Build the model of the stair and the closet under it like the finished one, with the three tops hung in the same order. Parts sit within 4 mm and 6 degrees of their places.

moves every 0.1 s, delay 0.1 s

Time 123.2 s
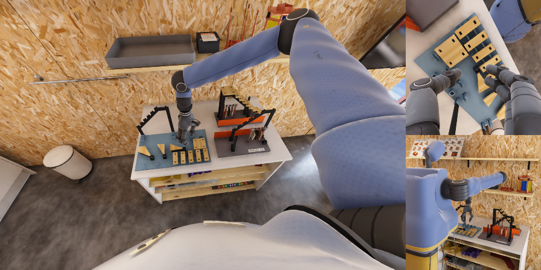C552 R473674382500599490448491415051t500463677i515536678m485536678e572538380 E491552

R453524501500494497500
R458524501500496497500e446519500
R462524501500498498500e451518498
R473521500501499499500
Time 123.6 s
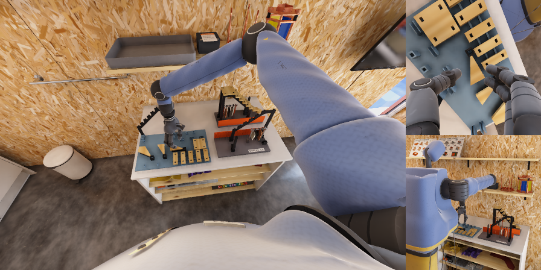C552 R454685384506599488454492411051t500463677i515536678m485536678e545546382 E491552

R484516499501499500500
R492511498
R497505499
hold
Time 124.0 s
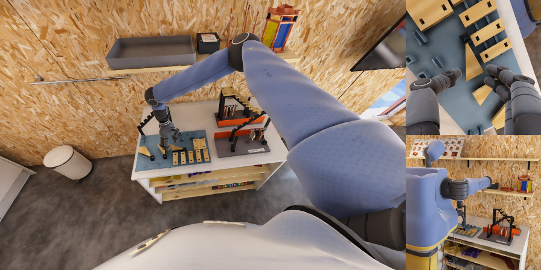C552 R447692384507599489455493411051t500463677i515536678m485536678e535553381 E491552

R499500499
hold
hold
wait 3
R500505499
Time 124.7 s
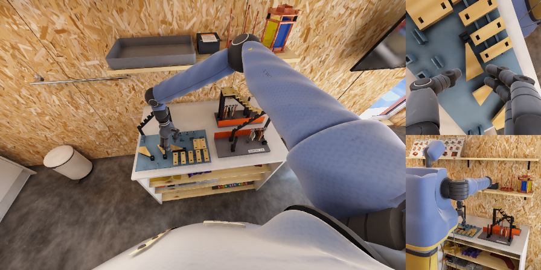C552 R447693384506599489455493411051t500463677i515536678m485536678e534553381 E491552

R500511500500501500500
R499512499
R499510499
R500506499
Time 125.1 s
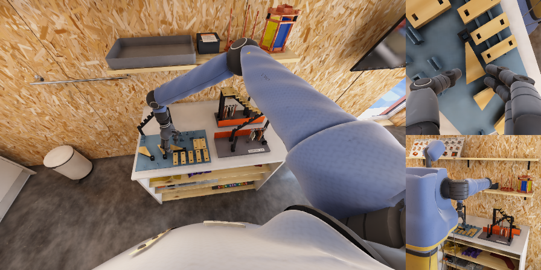C552 R447698384506599489455493411051t500463677i515536678m485536678e534556381 E491552

R500503498
hold
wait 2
Rt500505500i500495500m500495500
hold
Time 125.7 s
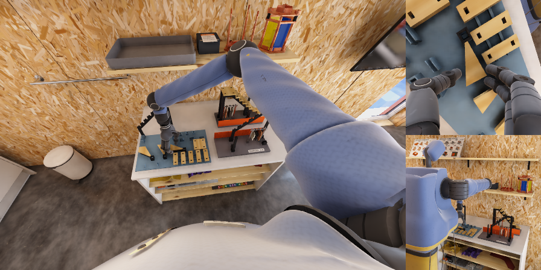C552 R447699384506599489455493411051t500463677i515536678m485536678e534558381 E491552

Rt500505500i500495500m500495500
Rt500505500i500495500m500495500
Rt500505500i500495500m500495500
Rt500505500i500495500m500495500
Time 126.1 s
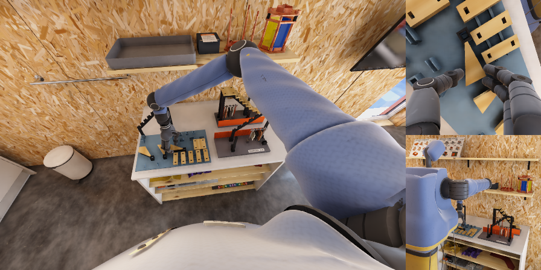C552 R447699384506599489455493411039t500469676i515531678m485530678e534558381 E491552

Rt500499500i500499500m500495500
Rt500499500m500495500
Rt500506498i500495498m500498499
Rt500515496i500489497m500493498
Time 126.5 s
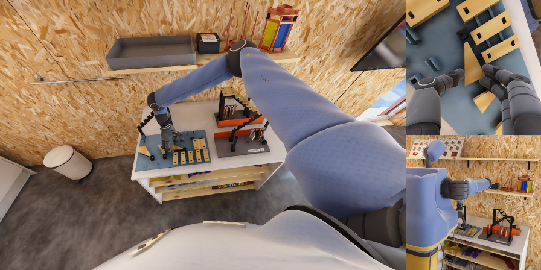C552 R447699384506599489455493411035t500469677i515528678m485525678e534558381 E491552

Rt500519494i500487496m500490496
Ri500486496
Ri500485496m500490497
Rt500516494m500490497
Rt500517494i500484495
Rm500489497
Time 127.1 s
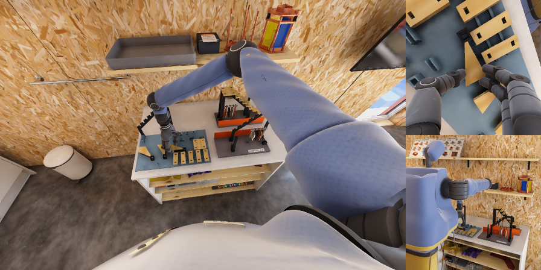C552 R447699384506599489455493411030t500473676i515528678m485524677e534558381 E491552

Rt500518494i500483495
R499498499
R500496499502500501500t500519493i500482494m500488496
R500493498503500502500
R500492498502500502500t500520493i500481494
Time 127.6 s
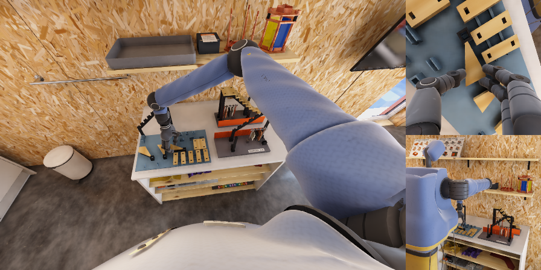C552 R448698384505599491455494411029t500474676i515528678m485523677e535557381 E491552

R500493499502500501500m500487496
R500494499
R499494499t500521492i500480494
R499493500m500486496
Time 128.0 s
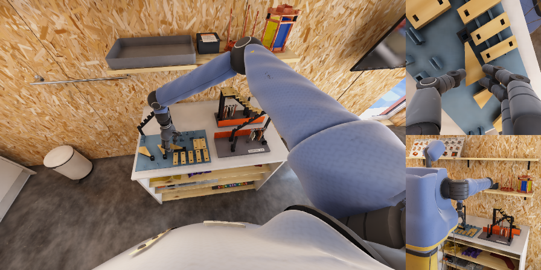C552 R447696384503600493455495411029t500474676i515528678m485523677e537555381 E491552

R500493499t500522491i500479493m500486495
R500493499
R499493499
R499495499
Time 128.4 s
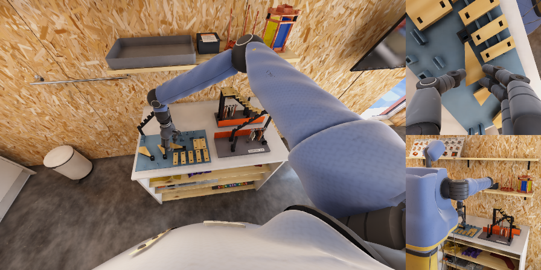C552 R448693384503600493455495411029t500474676i515528678m485523677e538554381 E491552

hold
hold
R504489498
R512479498
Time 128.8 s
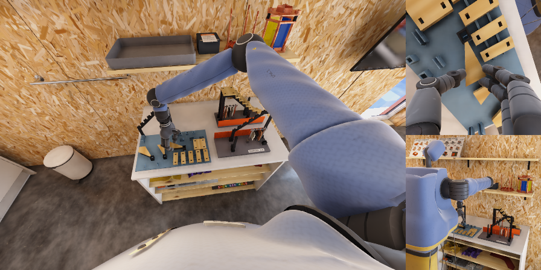C552 R448692384504600493455495411029t500474676i515528678m485523677e538553381 E491552

R524471499e527477503
R536468499e538475502
R542468499500500500500e544476500
R545471499e545477498
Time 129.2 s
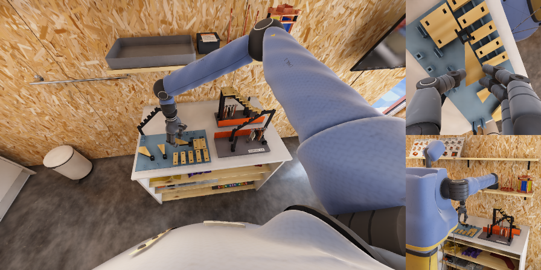C552 R460679383503600494455496411029t500474676i515528678m485523677e550543382 E491552

R547472499e547477496
R546473499
R547475498500500499500
R548475498
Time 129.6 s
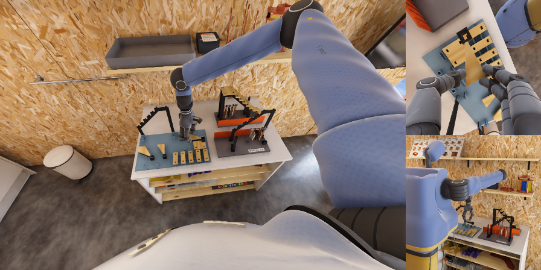C552 R481667383502600494455496411029t500474676i515528678m485523677e571533380 E491552

R548476499e549483488
R548477499e549481485
R548479499e548484483
R548480498e549488481
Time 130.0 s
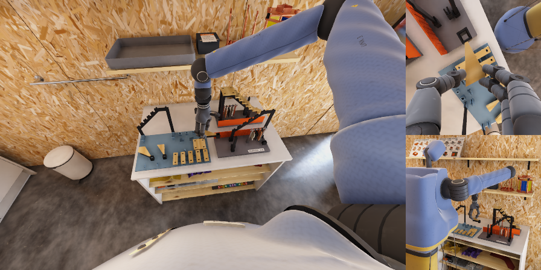C552 R503657383502600494455496411029t500474676i515528678m485523677e593525374 E491552

R547482499500500499500e547490480
R544487499e544493480
R533495499e532497485
R522501499
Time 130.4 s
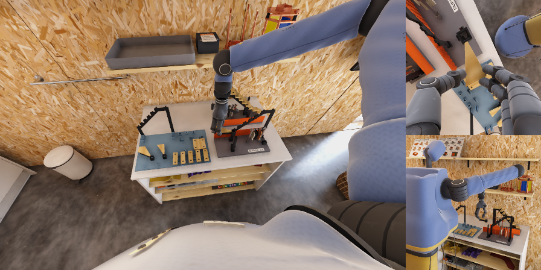C552 R523651382502600495455496411029t500474676i515528678m485523677e613520365 E491552

R511504499
R504504499
R500502499
hold
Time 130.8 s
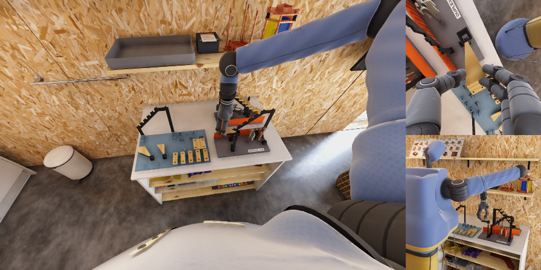C552 R528653382503600494455496411029t500474676i515528678m485523677e619521362 E491552

hold
hold
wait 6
R498505498
R497512498501499500500
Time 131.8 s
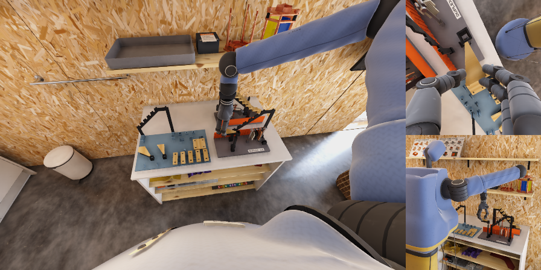C552 R528653382503600494455496411029t500474676i515528678m485523677e618521363 E491552

R497516498
R498518498500499500500
R499521499
R499525499e496516505
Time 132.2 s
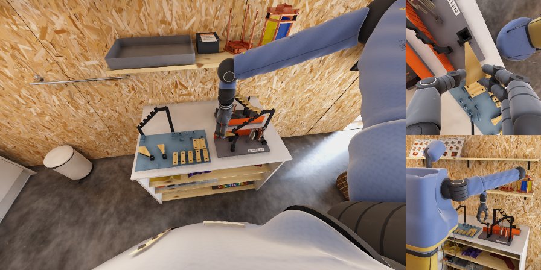C552 R527661382503600495456497410029t500474676i515528678m485523677e617526364 E491552

R499526498e495516505
R499526498e498518504
R499527499e497521504
R499526499e496518504
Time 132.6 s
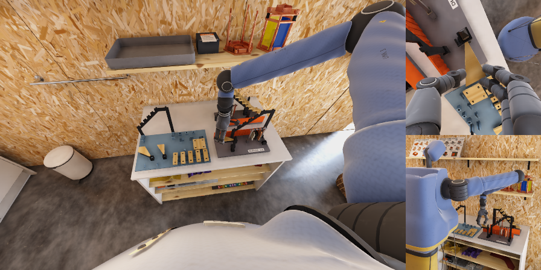C552 R527673382503600494456496410029t500474676i515528678m485523677e614533367 E491552

R500525499
R500525499
R499523498
R499518499501501500500
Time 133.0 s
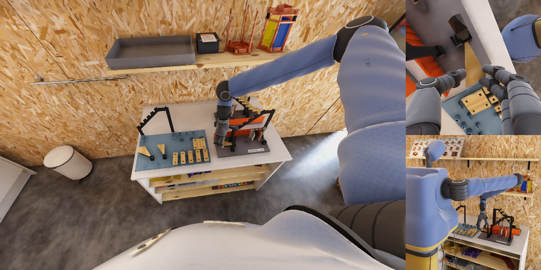C552 R527685382503600494456496410029t500474676i515528678m485523677e612541369 E491552

R499512499
R498507499
R498502499
hold
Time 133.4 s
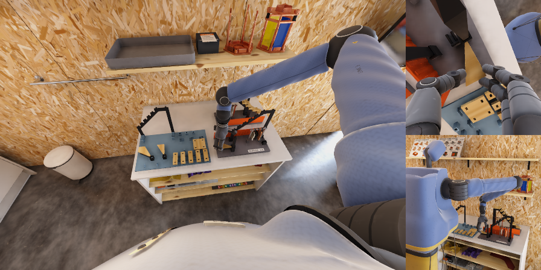C552 R527692382504600495455497411029t500474676i515528678m485523677e611545369 E491552

hold
Rt500511497i500489497m500493498
Rt500501500i500499500m500499500
Rt500499500i500501500m500501500
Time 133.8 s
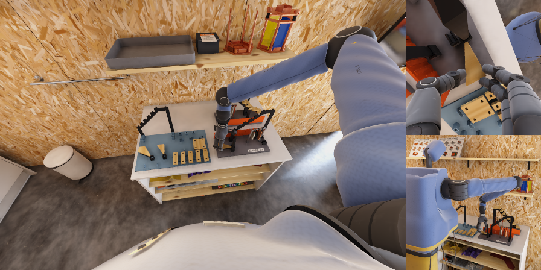C552 R527692382504600495455497411030t500473676i515528678m485523677e611545370 E491552

Rt500498500i500503500m500503500
Rt500497500i500503500m500504500
Rt500492500i500507500m500510500
Rt500492500i500507500m500510500
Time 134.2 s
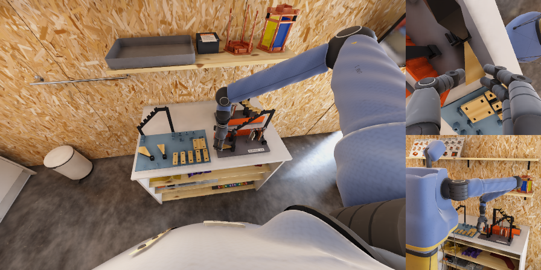C552 R527692382503600495455497411037t500470676i515532678m485527678e611545370 E491552

Ri500503500
hold
hold
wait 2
R499490499t500508500i500494499m500492500
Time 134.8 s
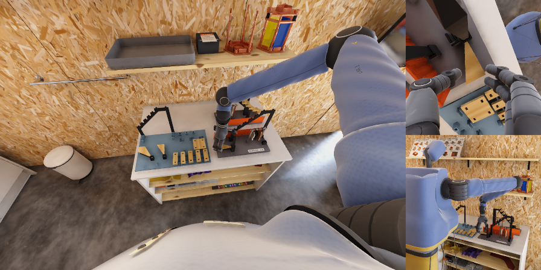C552 R527692382503600495455497411051t500463677i515536678m485536678e611546370 E491552

R497481499500499500500t500510500m500490500
R490480497500498500500t500505500i500495500m500495500e493487502
R480483495500495500500t500504500i500496500m500496500
R467486495500488500500i500496500m500497500
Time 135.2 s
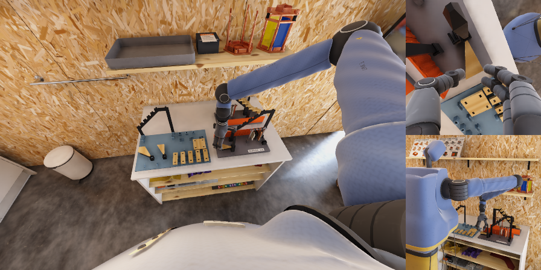C552 R525686382503600495457497410036t500471677i515531678m485528678e610541370 E491552

R458490493500481500500t500501500i500499500m500501500
R456493492501475501500t500505499i500497500m500497500e461496513
R458495492501472501500t500501500m500499500e460494512
R459496492501470501500t500504499i500497499m500497499e462494510
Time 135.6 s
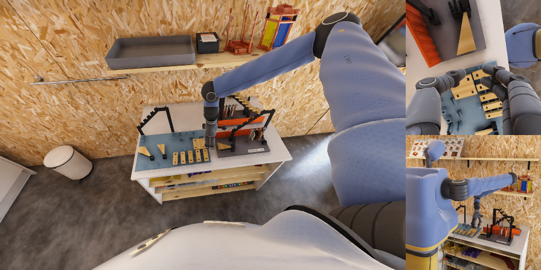C552 R508682379504600497483497402032t500473676i515528678m485527678e596538375 E491552

R459497493501469502500t500499500i500499500m500500501e462496508
R458498493500469502500e461497507
R458498493500469502500t500498501m500500501e460496506
R458500492500469502500e461498505
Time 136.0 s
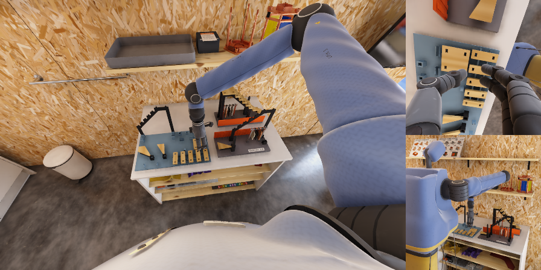C552 R490680377503600499530498404029t500474676i515526678m485526678e577534379 E491552

R458499492499470502500e463498504
R458500492499470501500e462498503
R459501492500469501500e460498501
R458501493500469501500e458497499
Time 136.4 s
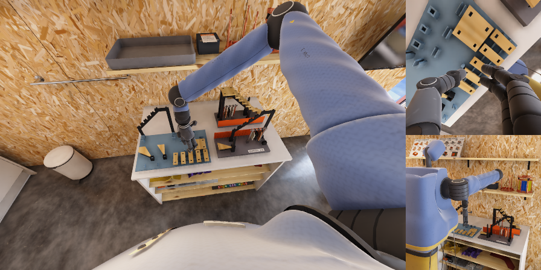C552 R472682374501600499570498429030t500473677i515526678m485525678e559534381 E491552

R458500493499469501500e459497498
R459501493499469501500e460499497
R459502493499470501500e458498495
R458503493499469501500e456498493
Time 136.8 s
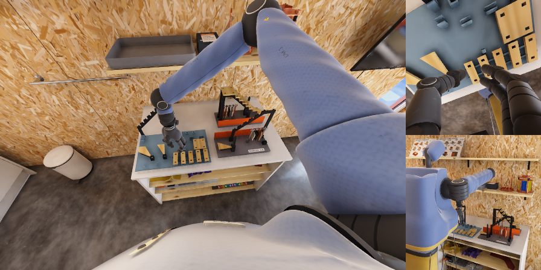C552 R454682372501600498595499470030t500473677i515526678m485525678e539532380 E491552

R458503493499469501500e455499491
R459504493499471501500e454500489
R459505493499473500500
R458507492499478500500
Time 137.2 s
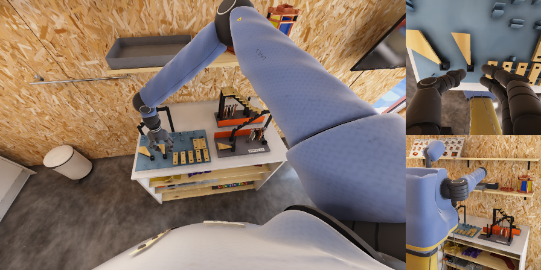C552 R435684369501600497599499516030t500473677i515526678m485525678e518530376 E491552

R458510492499483500500e467526492
R468511493500490500500e479531496
R480511495501496501500e489527498
R490508497501499501500e497522500
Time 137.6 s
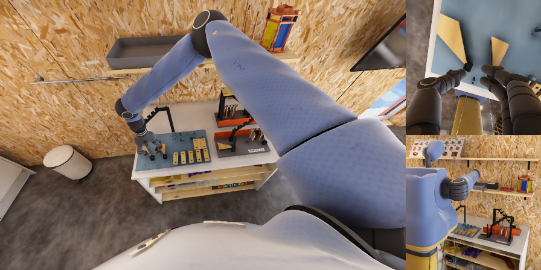C552 R419689366503600496591499542030t500473677i515526678m485525678e504538372 E491552

R496505498e502517502
Re503511502
R500500499
hold
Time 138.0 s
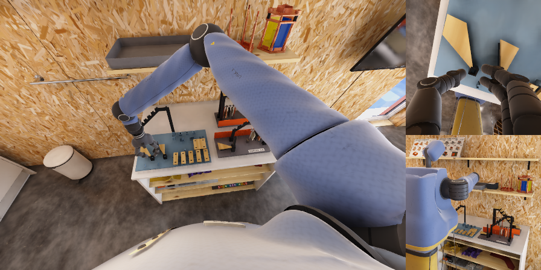C552 R416692366503600497590499543030t500473677i515526678m485525678e503545373 E491552

hold
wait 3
R501499499
hold
hold
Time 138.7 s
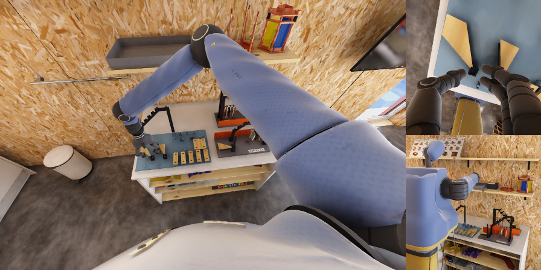C552 R416692366503600497590499543030t500473677i515526678m485525678e503545373 E491552

hold
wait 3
R499507499499500500500
R498515499498500500500
R498517499
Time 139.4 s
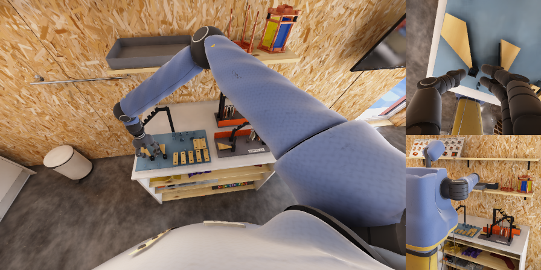C552 R416695366503600496590500543030t500473677i515526678m485525678e503546373 E491552

R499514498
R500509498
R500505498
hold
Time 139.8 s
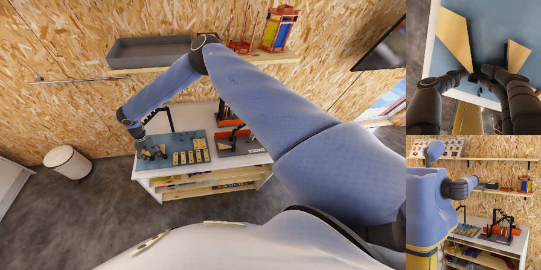C552 R415700366503600495590500543030t500473677i515526678m485525678e502551372 E491552

hold
hold
R500499499t500505500i500496501m500494500
hold
Rt500506500i500495500m500494500
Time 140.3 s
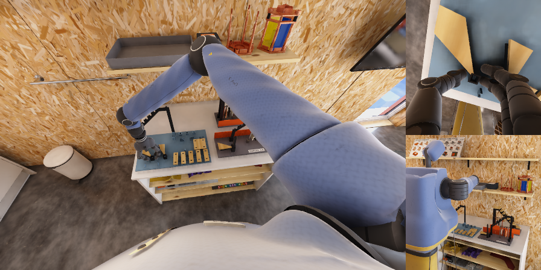C552 R415701366502600495590500543026t500475677i515524678m485523679e502552372 E491552

Rt500505500i500494500m500494500
Rt500505500i500494500m500494500
Rt500501500i500494500m500499500
Ri500494500m500500499
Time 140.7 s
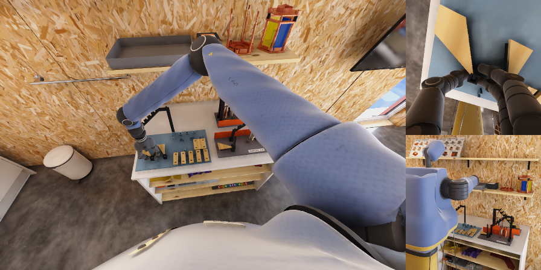C552 R415701365502600495590500543016t500480677i515518679m485519679e502552372 E491552

Ri500494499
Ri500494499
Ri500494499
Ri500495500
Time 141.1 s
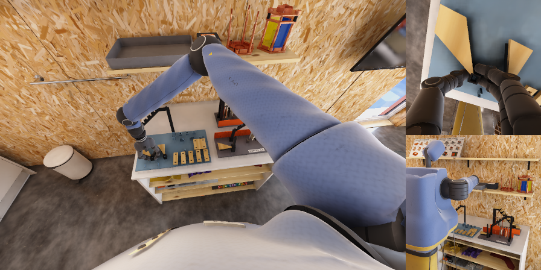C552 R415701365502600495590500543013t500480677i515511678m485520679e502552372 E491552

Rt500505498i500498499m500495498
Rt500514494i500493496m500489496
Rt500521491i500488494m500484494
Rm500483494
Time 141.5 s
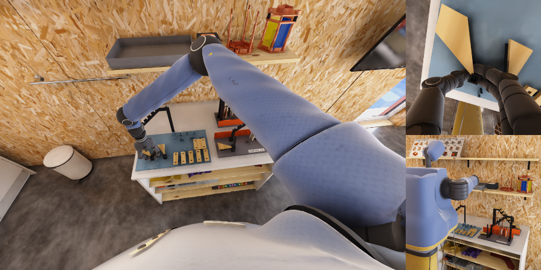C552 R415701365502600495590500543008t500483676i515507676m485519678e502552372 E491552

Rm500482493
Rt500518492m500481493
Rt500519492i500489495
Rt500519491m500480492
R500498499501500500500t500520491
R500496498503500500500m500479492
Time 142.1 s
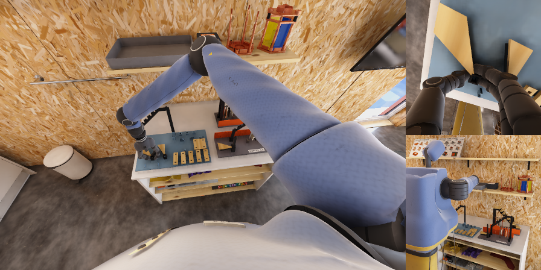C552 R415701365503600495590500543006t500484676i515506676m485519678e502552372 E491552

R500494498504500499500
R500494498503500499500
R500494499503500500500
R500493499
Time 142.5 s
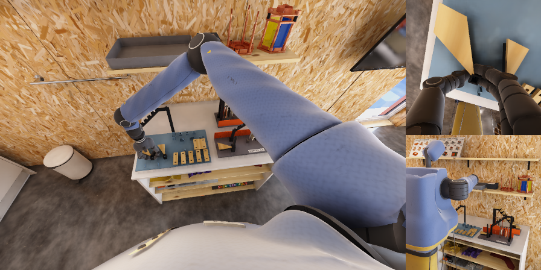C552 R416699365503600499590497543006t500484676i515506676m485519678e500550372 E491552

R500493499
R500493499
R500493499
R499493499
